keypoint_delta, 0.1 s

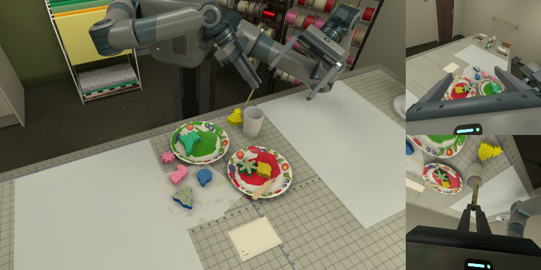R 178 562 779, 59 76 -27, 47 -6 88, 15. L 258 481 681, -65 42 -64, -76 -38 53, 128. Camera 1710, 0 72 69, 100 -1 0

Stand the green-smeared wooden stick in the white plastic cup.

R517500496510495512494499486 L500500501501499499500499499
